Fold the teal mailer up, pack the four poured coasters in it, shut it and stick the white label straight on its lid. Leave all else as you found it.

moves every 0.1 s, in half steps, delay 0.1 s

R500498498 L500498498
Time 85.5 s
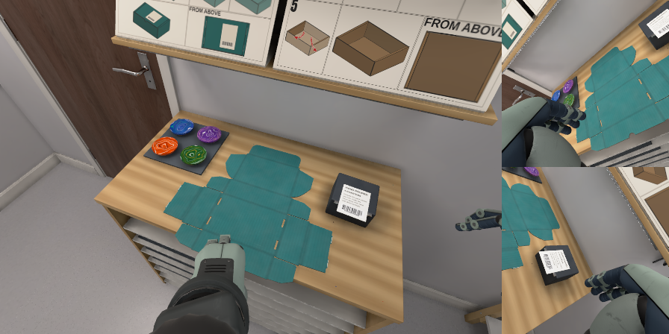C548 R586585285501600500498500600081t513490603i518589604m503590605r489590602e624541206 L497585275500600499501499400081t513510603i518411604m503411605r489410602e448537206

R500494498 L500494498
R500482498e498484502 L500484498e500484502
R500466496e500466502 L500468496e500468502
R498454496e498456502 L500454496e500458502
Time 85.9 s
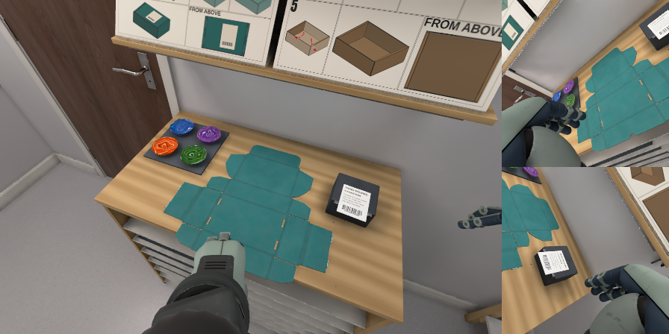C548 R586581286500600499498501600081t513490603i518589604m503590605r489590602e624537206 L497581275500600499501499400081t513510603i518411604m503411605r489410602e448533206

R498446496e494454502 L498444496e504454500
R500446498e494454502 L498446498e504456500
R500454498e498458502 L500456498e502458502
R500460498e500460504 L500460498e500460504
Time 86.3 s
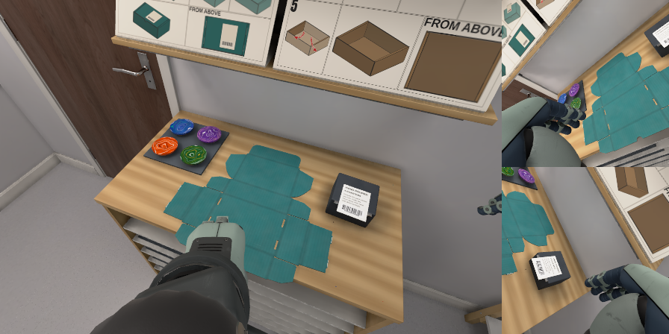C548 R586570285500600500498500600081t513490603i518589604m503590605r489590602e623527206 L497570275501600499501499400081t513510603i518411604m503411605r489410602e449523206

R500458498e500458504 L500458498e500458504
R500456498e498456502 L500456498e500458502
R500462496e500460502 L500462496e500460504
R498474496e504468504 L498474496e496466506
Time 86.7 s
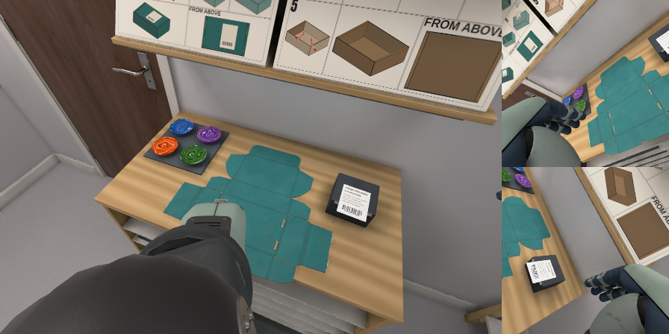C548 R586561286501600499498501600081t513490603i518589604m503590605r489590602e623518206 L497562275500600499501499400081t513510603i518411604m503411605r489410602e448514206

hold
L500498498
hold
R500496498 L500496498
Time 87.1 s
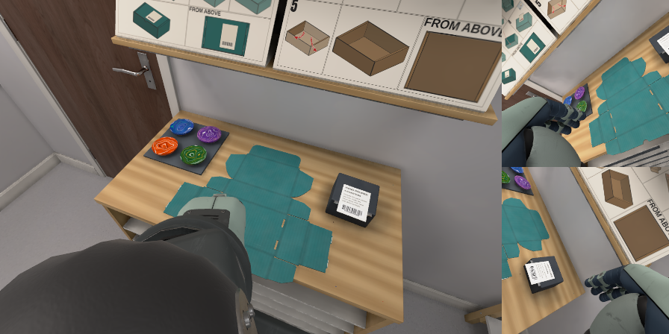C548 R586560286500600499498501600081t513490603i518589604m503590605r489590602e624516206 L497561275500600499501499400081t513510603i518411604m503411605r489410602e448512206

hold
hold
Li499500500m500508500r500503501
Li497500500m500529494r500520500
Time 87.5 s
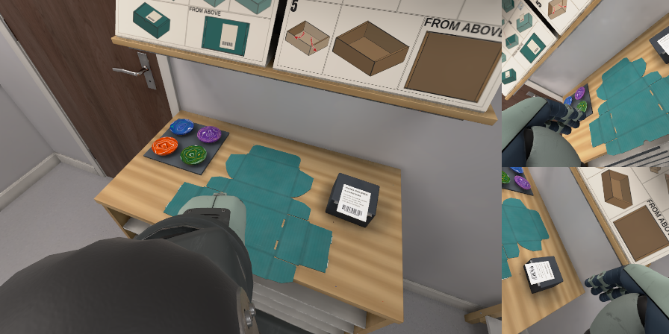C548 R586560285500600500498500600081t513490603i518589604m503590605r489590602e624516206 L497560275500600499501499400081t513510603i518411604m503412605r489410602e448512206

Li496500500m501547476r501549484
Li496500500m502543464r502552463
Lm502525466r502535457
hold
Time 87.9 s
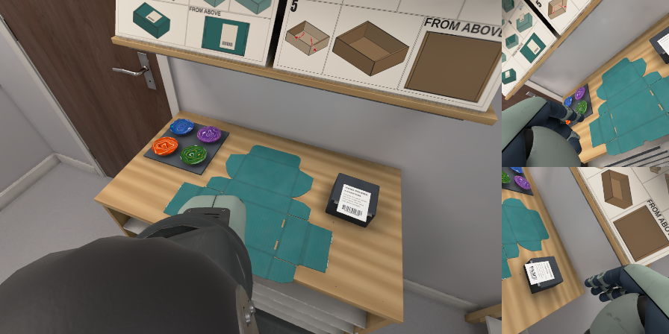C548 R586560286500600499498501600081t513490603i518589604m503590605r489590602e624516206 L497560275501600499501499400061t513510603i513412604m505462573r491465571e448512206

hold
Lm500500495r500501495
R496506496500496500500 L504510494502504500500t500498501i500503501r500499496
R482526493500482500500 L517548483504518498500t500495501i500506501r500499497
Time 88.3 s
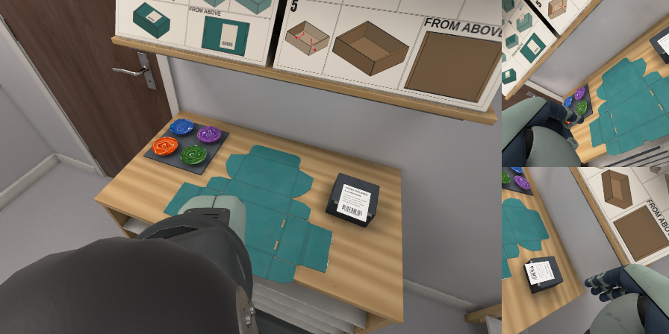C548 R586561285501600499497501600081t513490603i518589604m503590605r489590602e624516206 L497561274500600500500500400060t513510603i513413604m505463563r491467557e447513206

R467546490500470500500 L529582475504530498500t500492500i500509497
R463556490500464500500 L533596472506534498500t500490496i500510492
R464556492502464500500 L533596470506534496500t500490493i500508489
R463556490500464500500 L532596468506534496500t500493494i500502493
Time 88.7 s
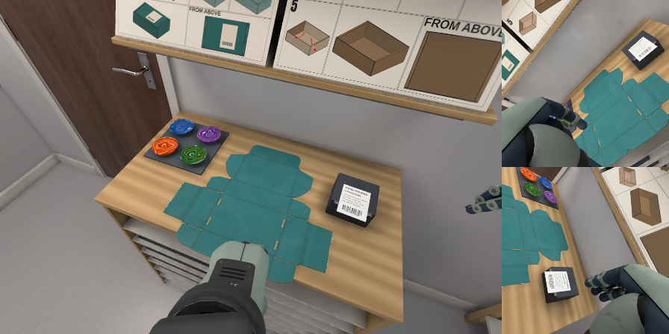C548 R579572284501600500473500596081t513490603i518589604m503590605r489590602e629521208 L503581269502600503477504403041t512498602i513426599m505463562r491466556e440520210

R463554490500464502500 L533596470506534496500i500502494e476552537
R463554490500464502500 L535596474506534496500i500502496e480558543
R463556490500464500500 L535598478506536498500t498505491e486562547
R463556490500464500500 L535600482506536498500
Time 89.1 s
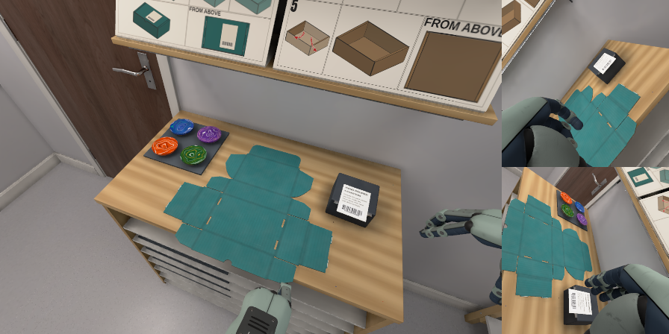C548 R571584282501600500448501585081t513490603i518589604m503590605r489590602e632527213 L511602264506600507452508412036t513494600i513429593m505463562r491466556e436531219

R463556490500464500500 L535598484506534496500t500499493
R465556490500464500500 L533598478506534498500t500498500i500503500
R465554490500464502500 L530596468506534498500t500501500i500501500
R463554488500466502500 L528594459506532498500t500499498
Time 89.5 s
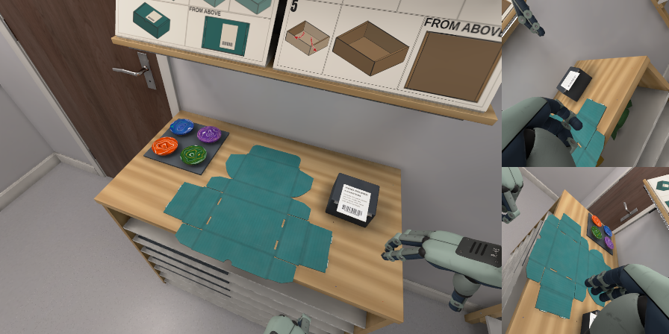C548 R563596280500600500427501568081t513490603i518589604m503590605r489590602e631532218 L519623260510599509432513428035t513494596i513431593m505463562r491466556e435547228

R463556488502466500500e490530535 L522580457506528498500t500495498i500504499m500501499r500500499e487582517
R463556490502464500500e486532537 L511544473504516498500t500490498i501508498m500500497r500500497
R463554490500464500500 Lt500501500i500498501m500501500r500501500
R465556490500464500500 L500498498t500502498i500496501m500500501r500500501
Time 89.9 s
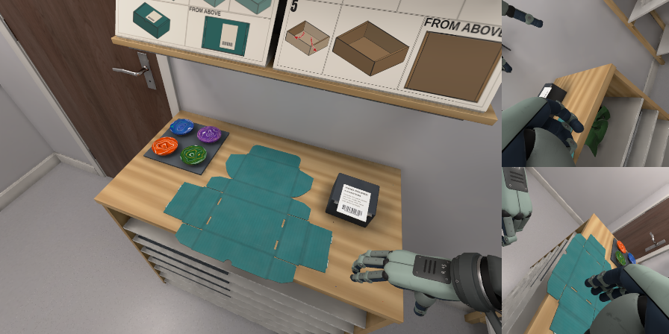C548 R555608279500600500412500547081t513490603i518589604m503590605r489590602e628538225 L522634255512599510423516438026t513488594i513435592m505463560r491466554e434558230

R465556490500464500500 Li499494501
R465556490500464500500
R463556490500464500500 L500500498
R463554490500466502500
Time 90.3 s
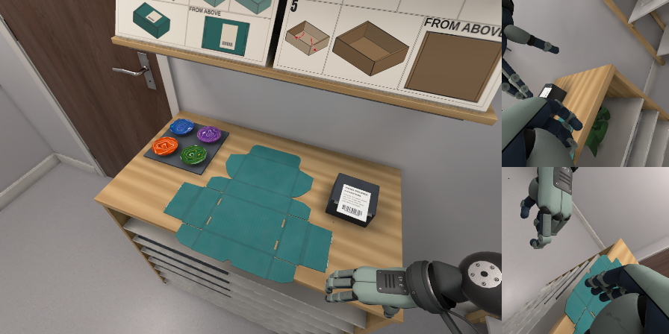C548 R548621277501600500402501521081t513490603i518589604m503590605r489590602e622543233 L522634255512599510423516438033t513492592i513429593m505463562r491466556e433558230

R467548490500470502500
R484526493500482500500
hold
hold
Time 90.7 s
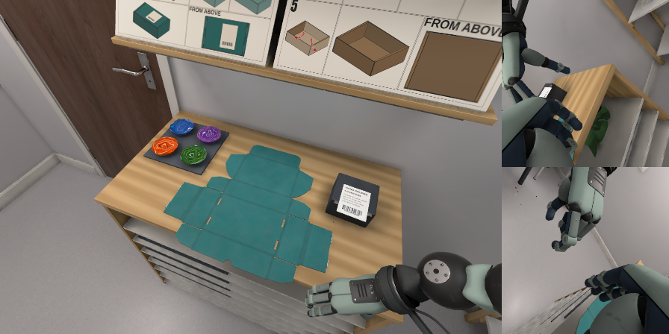C548 R543627276500600500400500507081t513490603i518589604m503590605r489590602e617546237 L522634255512599510423516438033t513492592i513429593m505463562r491466556e433558230

hold
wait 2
R500498498 L500498498
hold
L502498496500502500500
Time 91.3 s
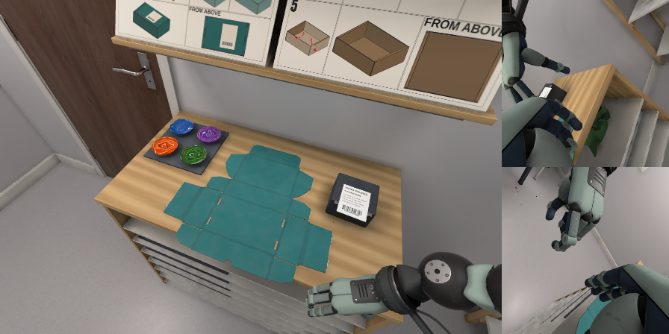C548 R544627276500600500400500507081t513490603i518589604m503590605r489590602e617546237 L522634255512599510423516438033t513492592i513429593m505463562r491466556e433558230

hold
hold
B501501499
B503505497
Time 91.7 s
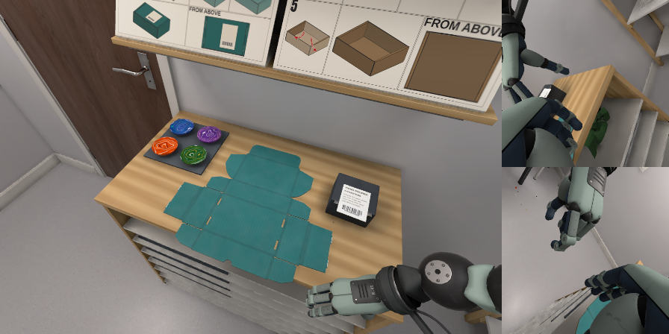C548 R544627276500600500400500507081t513490603i518589604m503590605r489590602e617546237 L522633255512599510423516438033t513492592i513429593m505463562r491466556e433558230

B508513492
B514521487
B520529482
B524535478
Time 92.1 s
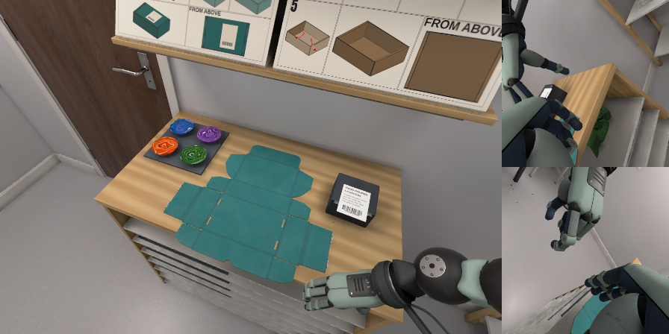C548 R540627280500600500401500511081t513490603i518589604m503590605r489590602e611546239 L518633260513599509421516441033t513492592i513429593m505463562r491466556e428558239

B529542473
B532547470
B535551468
B538553466
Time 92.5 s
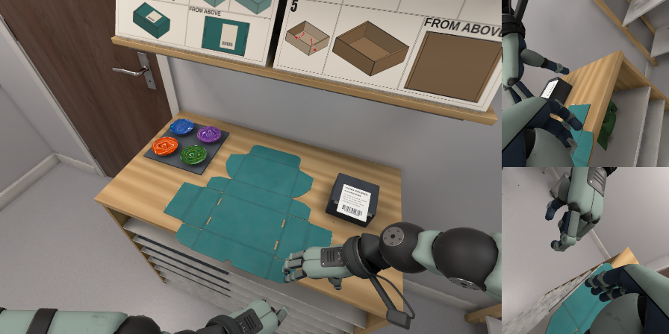C548 R531627293500600500402500520081t513490603i518589604m503590605r489590602e599546246 L507634275513599508416516448033t513492592i513429593m505463562r491466556e416558261

B540556464
B540557463
B539557464
B539555465
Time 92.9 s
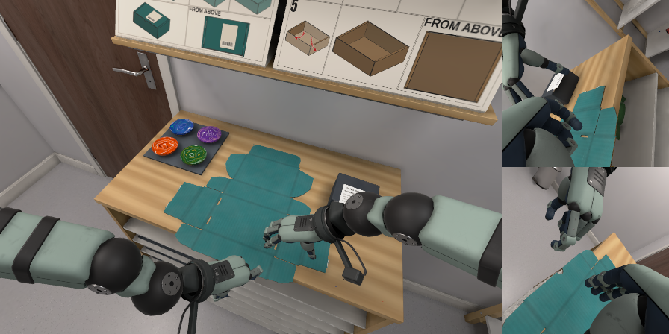C548 R521627310500600500405500530081t513490603i518589604m503590605r489590602e584546255 L495634295514599506411516458033t513492592i513429593m505463562r491466556e404558291

B537553466
B534549468
B531545471
B527539475
